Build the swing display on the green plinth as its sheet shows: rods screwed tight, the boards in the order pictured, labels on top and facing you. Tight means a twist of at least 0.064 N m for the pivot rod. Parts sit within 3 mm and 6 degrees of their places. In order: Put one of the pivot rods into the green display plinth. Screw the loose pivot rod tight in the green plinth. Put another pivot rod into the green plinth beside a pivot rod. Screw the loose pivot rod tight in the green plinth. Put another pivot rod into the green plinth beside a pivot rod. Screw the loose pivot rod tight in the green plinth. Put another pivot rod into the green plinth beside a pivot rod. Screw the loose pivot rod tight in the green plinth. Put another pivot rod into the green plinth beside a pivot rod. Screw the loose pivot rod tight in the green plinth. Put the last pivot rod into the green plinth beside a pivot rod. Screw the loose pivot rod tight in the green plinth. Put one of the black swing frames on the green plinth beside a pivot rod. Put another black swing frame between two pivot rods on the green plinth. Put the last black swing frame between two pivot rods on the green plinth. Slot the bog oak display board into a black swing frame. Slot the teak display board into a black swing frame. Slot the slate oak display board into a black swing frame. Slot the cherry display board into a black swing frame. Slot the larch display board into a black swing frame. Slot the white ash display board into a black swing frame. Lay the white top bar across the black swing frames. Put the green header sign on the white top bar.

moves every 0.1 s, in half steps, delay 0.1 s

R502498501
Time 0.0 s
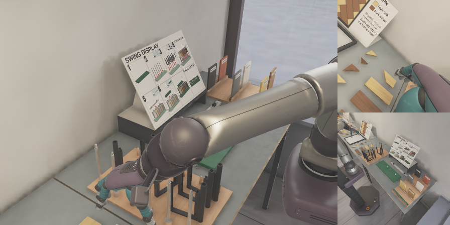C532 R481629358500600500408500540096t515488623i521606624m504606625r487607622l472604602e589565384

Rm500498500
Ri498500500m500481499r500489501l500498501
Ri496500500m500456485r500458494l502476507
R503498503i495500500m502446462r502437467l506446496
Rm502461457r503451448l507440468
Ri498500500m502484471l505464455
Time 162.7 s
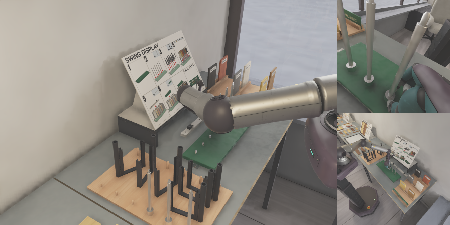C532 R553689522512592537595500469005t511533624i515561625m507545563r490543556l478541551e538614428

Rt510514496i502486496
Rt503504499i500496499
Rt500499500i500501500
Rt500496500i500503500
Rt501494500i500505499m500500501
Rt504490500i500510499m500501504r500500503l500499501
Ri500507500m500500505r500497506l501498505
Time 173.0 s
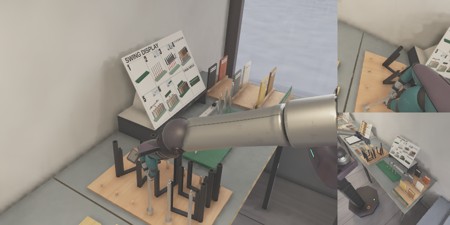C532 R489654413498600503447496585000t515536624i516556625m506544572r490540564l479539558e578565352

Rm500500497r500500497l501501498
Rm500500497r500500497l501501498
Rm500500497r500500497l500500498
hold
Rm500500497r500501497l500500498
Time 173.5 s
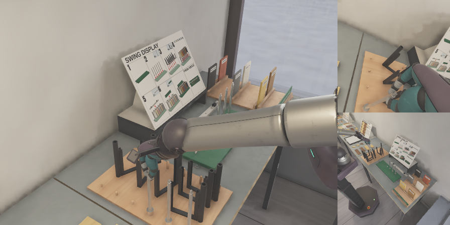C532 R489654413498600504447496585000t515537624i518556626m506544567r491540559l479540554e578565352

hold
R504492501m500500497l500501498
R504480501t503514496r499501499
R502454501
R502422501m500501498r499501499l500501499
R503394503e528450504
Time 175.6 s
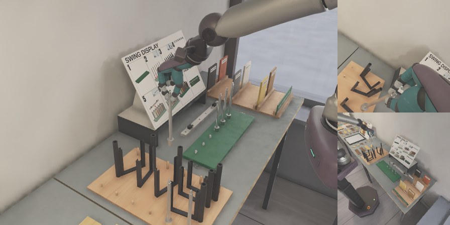C532 R505608447501600499416501554000t517537624i518556626m506545562r490543556l478542551e596512398

R538496591499454498500e517470624
R546502597498454499500e510482607
R555512604500452500500e502492590
R562520606499452502500e492498583
R566528601501452504500e482504574
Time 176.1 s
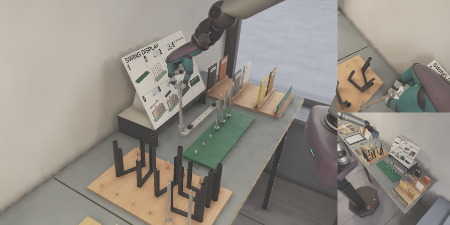C532 R513609465504600498403504524000t517537624i518556626m506545562r490543556l478542551e597508420

R565532588501452504500
R561534575502450507500
R558536563502450509500
R556538556502450509500
R555538554500452508500
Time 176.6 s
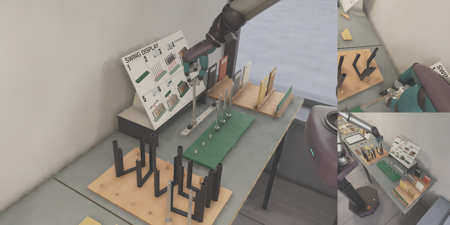C532 R525616482500600500401500490000t517537624i518556626m506545562r490543556l478542551e592510434

R552538551500452506500
R547534552498452506500
R546536555499456504500
R548540571499466502500
R554550585499478502500
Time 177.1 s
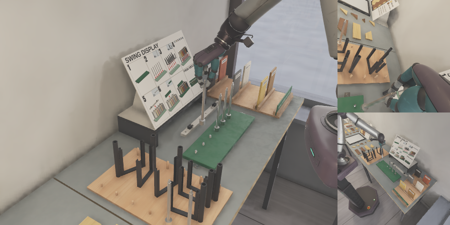C532 R535624493496600499409496458000t517537624i518556626m506545562r490543556l478542551e584517448

R557564594e465560590
R553580589
R540594568
R527594543
R515578521
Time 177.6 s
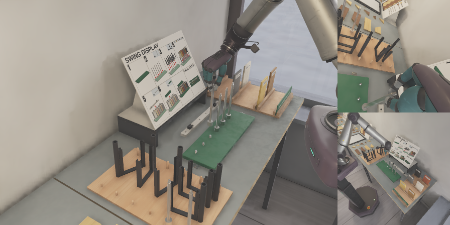C532 R544639510496600498413495451000t517537624i518556626m506545562r490543556l478542551e578530466

R508552507
R504526501
R502510499
hold
hold
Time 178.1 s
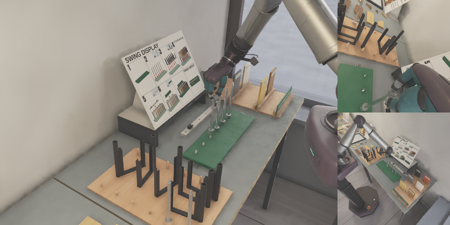C532 R546648512496600498413495451000t517537624i518556626m506545562r490543556l478542551e577534470

hold
hold
R501498496
R502498494
hold
R501498496
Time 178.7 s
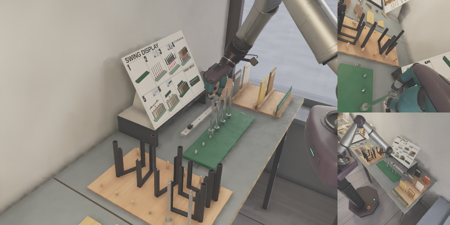C532 R546648511496600498413495452000t517537624i518556626m506545562r490543556l478542551e577533469

hold
hold
R500504500
R499508502
hold
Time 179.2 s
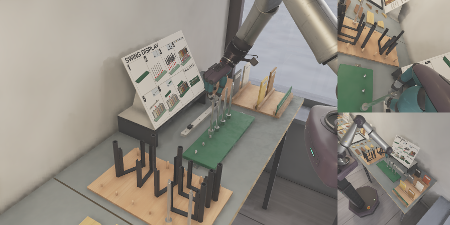C532 R545648511496600498413495452000t517537624i518556626m506545562r490543556l478542551e577534470

R502504501
hold
hold
hold
hold
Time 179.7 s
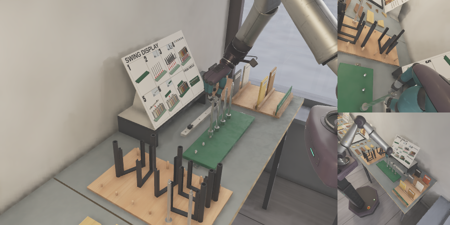C532 R545649512496600498413495452000t517537624i518556626m506545562r490543556l478542551e577534470

R501500498
R501504498
R501506498
R502510499
R502510499
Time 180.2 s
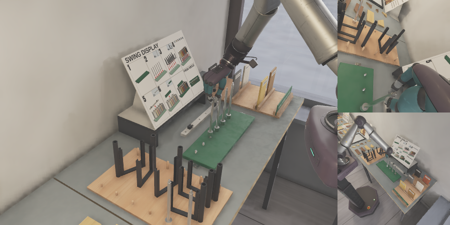C532 R545650511496600498413495452000t517537624i518556626m506545562r490543556l478542551e577535471

R502512499
R502508499
hold
hold
R500498500
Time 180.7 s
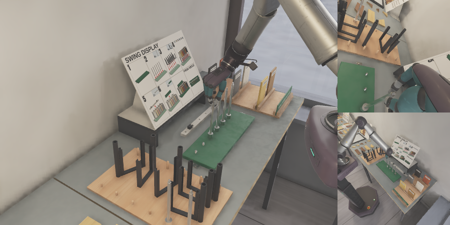C532 R545652511496600498413495451000t518537624i518556626m506545562r490543556l478542551e576536472

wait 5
R502498501502526494500
R502498499503556489500t501515494i501485494
R501498498506594481500
R501498498504618474500e487454417
R500498500500632471500
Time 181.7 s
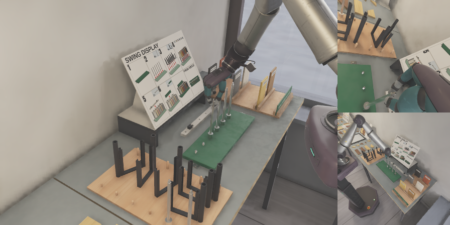C532 R545652511503600500402502482000t518536624i517555625m506545562r490543556l478542551e576530464

R501498502496636472500
R503498503493628475500e447496405
R503498503491616481500
R503500503489608482500e418538405
R505500504488606486500
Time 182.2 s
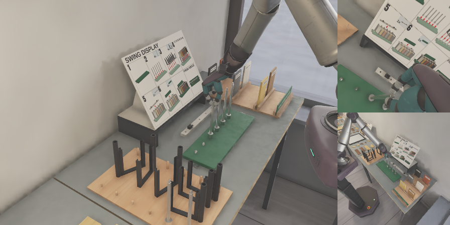C532 R546652511515598485426521564000t517536624i517555625m506545562r490543556l478542551e566529446

R505500504485610487500e401580399
R508500502488616492500
R509500498491626495500e409610400
R511498497496634499500e420618405
R510498495498640499500
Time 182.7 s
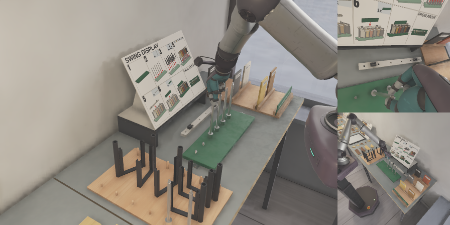C532 R546652511501595469496531595000t517535624i517555625m506545562r490543556l478542551e547547426

R508498494501644498500
R509500492501644498500e457608462
R507500492498644499500e467594484
R505500491498644499500
R502500492498646501500
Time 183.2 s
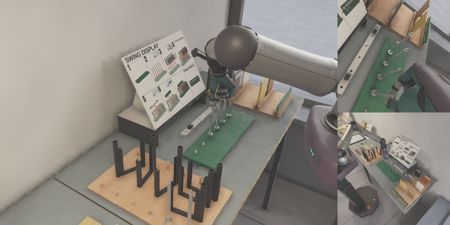C532 R547652510475595483578530554000t516535624i517555625m506545562r490543556l478542551e538568418

R500498492498646501500t502517494i501487495e489542538
R498500493499646502500e492532548
R496500493498644501500
R495500494498632501500e499512552
R495498496497614503500t503518494
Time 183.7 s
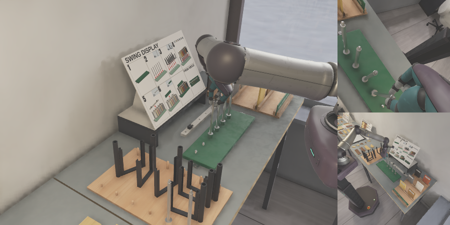C532 R546652510473595514587530462000t516535624i516555625m506545562r490543556l478542551e537575426

R496498499499582504500t503517494
R498498499499548504500
hold
hold
hold
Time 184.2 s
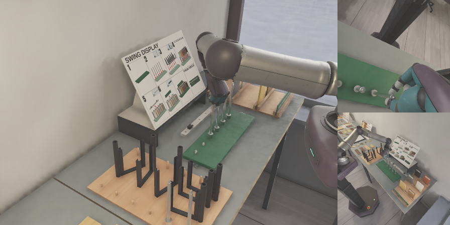C532 R546652510481595524561530427000t516535624i516555625m506545562r490543556l478542551e537575430

Ri502488495
Rt501508498i501494498
Rt500499500i500501500
Rt500497500i500502500
R501500502t500496500i499504500
Rt500492500i499509500m500499503r500499502l500499502
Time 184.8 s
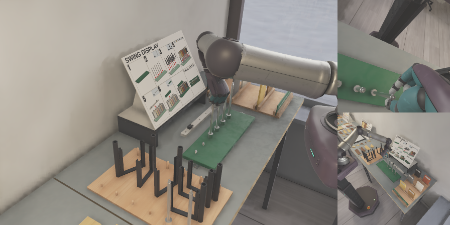C532 R546652510480595524561531427003t516533625i516558625m506545562r490543556l478542551e537574431

Rt500494500i499510500m500499504r500499503l500499503
Rt499497500i499507500m500499508r500498507l501498506
Ri500501500m500500505l500499504
R504496501500482500500t499498500i500501500r500500503l500500503
R506494502500456500500m500500502r500500502l500500502e498502485
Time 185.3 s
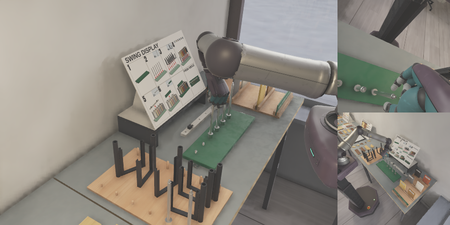C532 R546652510480595524561531427014t515527625i515568625m506543570r490540563l478540557e537574431

R507494504500418500500t500499500m500500502r500500502
R507496506500386500500m500500502r500500502e498498458
R505496506500364500500m500500502r500500502l501500501e500490450
R504498507500354500500m500500502
R502498507501352498500m500500502
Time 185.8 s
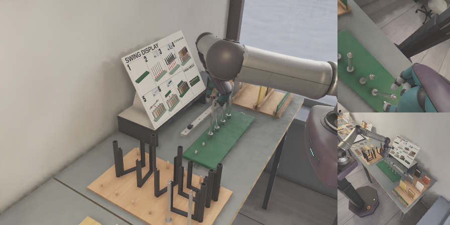C532 R546651511469595506593532480016t515525625i515569625m506543572r490540565l478540559e537573423

R502500509501350498500l500499501e511458462
R500498508502350499500e516446474
R498498508502350501500e523430492
R494498505502352501500e533410510
R495498503502354501500
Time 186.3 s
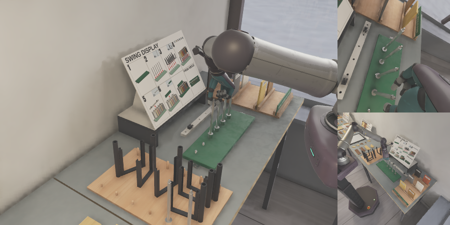C532 R546651511479595476563532571016t515525625i515569625m507543574r490540566l478539560e541560419

R495498503502358501500
R495500503502358501500e581370593
R494498500502358501500
R494496498502358501500
R492494498502356501500
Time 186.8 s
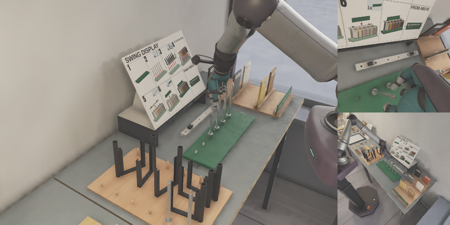C532 R546652511509595470473532591016t515525625i515569625m507543574r490540566l478539560e557536437

R493494496501354502500
R495496494501352502500e571470592
R498496493499350502500
R498498491499350502500
R500498492499350502500e525508557
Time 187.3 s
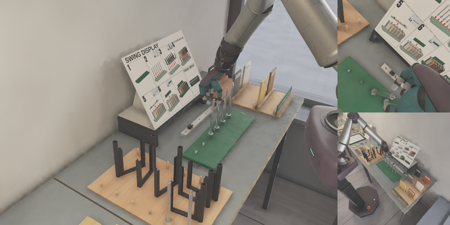C532 R545651511531595493408532523016t515525625i515569625m507543574r490540566l478539560e571529455

R505500491499350502500e515514548
R507498492499350502500e507518540
R507500492498350499500
R509500492498352499500
R510500495498358499500t500502500i500499500
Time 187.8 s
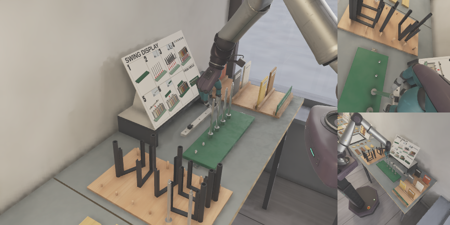C532 R545651510521595523435531430016t515525625i515569625m507543574r490540566l478539560e573532463

R509498497500376500500t501507498i501494499r500500499l501500499e493512510
R509498498500404500500t500502500i500499500r500500501l501500500
R505498497500442500500t500506499i500495499m500500499r500500499l500500499
Rt500499500i500501500m500500501r500500501l500501500
Rt500505499i500494499m500500499r500500499l500501499
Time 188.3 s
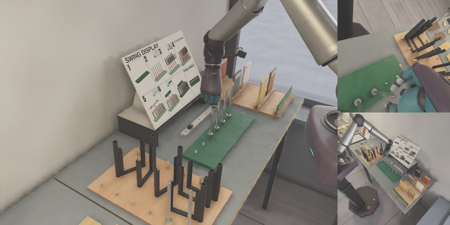C532 R546651510500595531498531405008t515531624i515565625m507543573r490540566l479539559e572533465

Rt500499500i500501500m500500501r500500501l500500501
Rt500505499i500495499m500500499r500500499l500500499
Rt500500501i500500501m500500501r500500501l500500501
R502500499t500500501r500500499
Rr500500501
Rt500504500i500496500
R503500497
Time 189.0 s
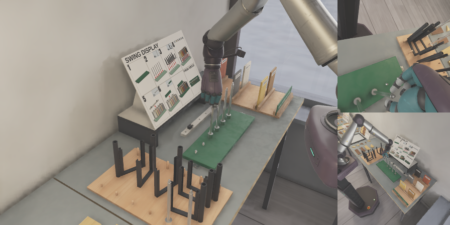C532 R546651510500595531500531405005t515533624i516563625m507543574r490540566l478539560e572533465

Rt499504500i500495500
Rt499500500i500499500
Rt501505498i501495498m500500499r500500499l501500499
Rt502512496i502490496m500500497r500500497l501500497
Rt502516494i502486495
Rm500500497r500500497l501500497
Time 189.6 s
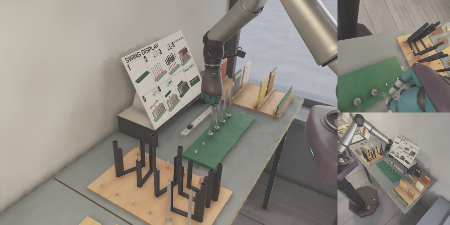C532 R546652510500595531500531405000t515536624i516558625m507543572r490540564l479539558e572533465

Rm500500497r500500497
Rm500500497r500500497l500500498
R500498500500522500500m500500497r500500497l500500498
R498498499500552500500m500500497r500500497l500500498
R496498501500590500500
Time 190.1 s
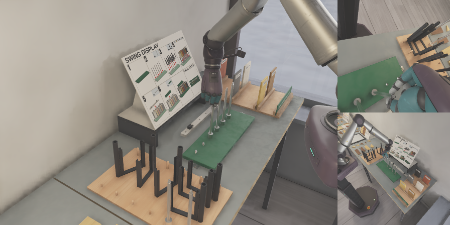C532 R546652510502595531495531405000t515537624i516558625m507543568r490540560l479540555e573533465

R496498501500618500500m500500497r500501498l500501498e501492490
R495498503500638500500
R494498505500646500500
R496498505500648500500m500501498r500501499l500501499
R498498508502648501500e491484460
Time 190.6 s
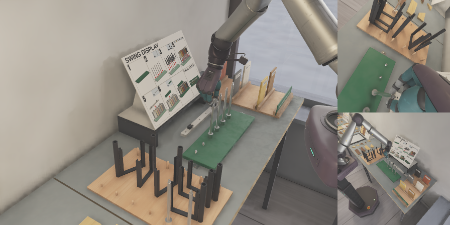C532 R546652510525595518424531443000t515537624i516558625m507544564r490541558l479541552e573531462

R500498506502648501500e483486451
R502500507502650499500t502515495r499501499l500501499
R504498507500650500500
R507500506500650500500e452508423
R508500507502646501500e435524410
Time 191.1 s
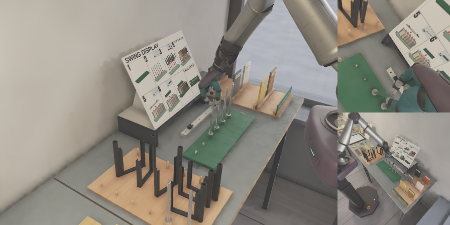C532 R546652511529595487413532538000t515536624i516557625m507545563r490542556l478542551e568529451

R509500505502644499500e418546396
R510500503501642498500e408568387
R510500501501642498500e403592383
R511500499501644498500e406612388
R511500499501646498500e417624402
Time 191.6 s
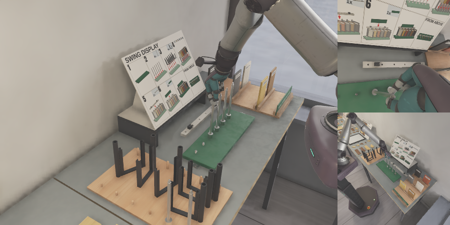C532 R546652511504595469487532594000t515537624i516557625m507545563r490542556l478542551e550542429

R511500497501648498500e431626423
R510500495501650498500e446620449
R510500495501650498500e459604475
R508500494499650498500e470584502
R507500492498650499500e478568518
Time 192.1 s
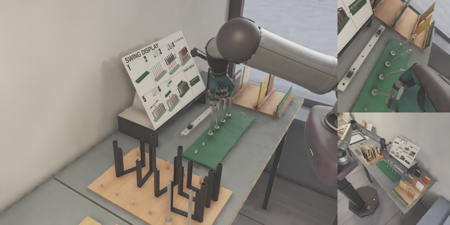C532 R546652510475595481575531559000t515537624i516557625m507545563r490542556l478542551e539565419

R505500491498650499500e485552537
R503500490500650500500e490538547
R502500492500650500500e495526553
R500500492500638500500e497518551
R500500494498620499500e500510548
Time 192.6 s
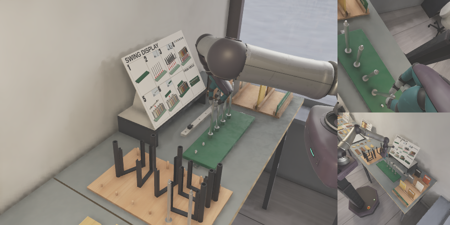C532 R546652510472595513588531464000t515536624i516557625m507545563r490542556l478542551e537573426

R501500496498586499500t503515495i502489496r500501499
hold
R502500499499520502500
hold
hold
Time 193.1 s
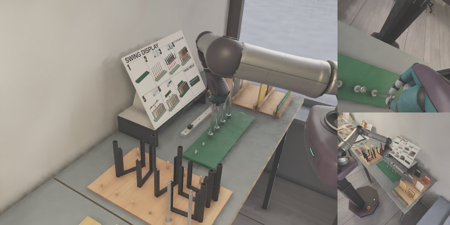C532 R546652510481595523561530427000t515536624i516557625m507545563r490543556l478542551e537573431

hold
Rt502511496i501492497
Rt500503499i500498499
Rt500499500i500501500
Rt500497500i500504500
Rt501495500i500506500m500500501r500500501
Rt500492500i499508501m500498504r500499502l500500503
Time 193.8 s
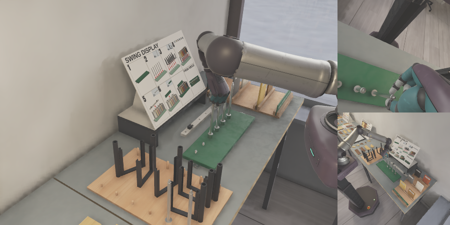C532 R546652510480595523561531427004t515533624i516559625m507545563r490543556l478542551e538573431

R502498501t500494500m500499507r500498506l500499504
Rm499500505r500499504l501497506
R502498501500494500500t500499500m499500503r500499506l501498503
R504498501500470500500t500501500m500500502r500499505l500500502
R504500501500438500500t500501500m500500502r500499503l500500502e498502479
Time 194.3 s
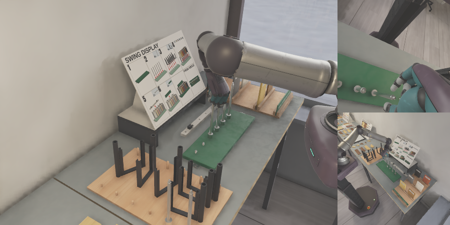C532 R546652510480595523562531428014t515526624i515567626m506543570r490541563l478540557e538573431

R505500504500400500500m500500502r500500502
R505500506500374500500m500500502e499494454
R504498507500358500500m500500502l501500501
R504498507500352500500m500500502e506474452
R502498509500350500500m500501502l500499501
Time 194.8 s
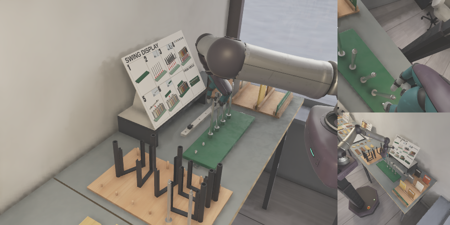C532 R546652510469595503595531490013t515527624i515567626m506543573r490540566l479540559e538570423

R500498508500350500500l500499501e515450469
R498498508502350501500e522434483
R496498505502352501500e530418505
R496498505502354501500
R494498505502356501500e553388553
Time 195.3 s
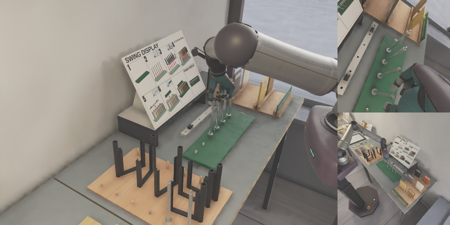C532 R546652511482595474555532577013t515527624i515567626m507544574r490540566l478539560e543556421

R495498503502358501500
R496498501502358501500e581388593
R494496498501358502500
R494496498501358502500e593418609
R494496498501354502500
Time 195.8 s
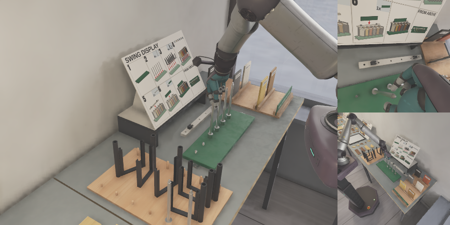C532 R546652510513595470464532587013t515527624i515567626m507544574r490540566l478539560e559534439

R495496496501352502500
R495496494501350502500e559480582
R498496493501350502500
R498496491499350502500
R503498490499350502500
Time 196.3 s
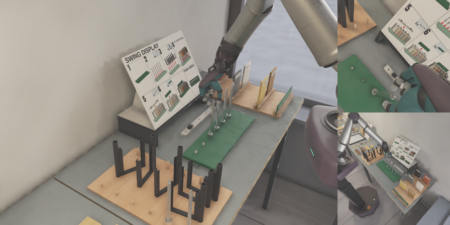C532 R545652511531595496406532513013t515527624i515567626m507544574r490540566l478539560e571529456

R505498491498350501500e510516545
R507500492499352502500t500503500i500497500e502520536
R509500492500352500500t500504499i500495499e494520525
R509500492500352500500t500502500i500497500e494520521
R509498497498366499500t500503500i501495500e494516515
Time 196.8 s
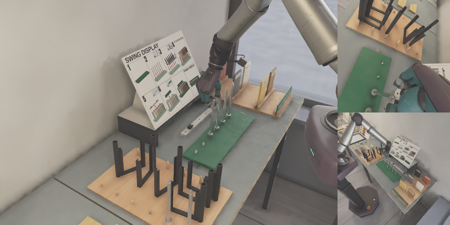C532 R546652510519595525443531424008t515530624i515563625m507544574r490540566l478539560e572532463

R509498498498386499500
R506500500498424499500t500503500i501495500
R504500499t500503500i500495500
R501500498500508500500t499503501i499500500
R498498499500548500500t500504500
